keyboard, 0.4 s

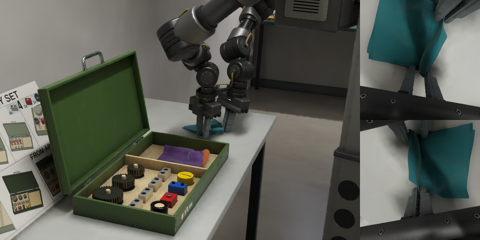R 190 616 1753, -17 99 -2, -68 -10 73, 4. L 102 617 1691, -3 100 6, 67 6 -74, 20. Base. Camera 632, 1 32 95, 100 -4 0

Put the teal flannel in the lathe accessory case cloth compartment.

L> r7 i1 x8
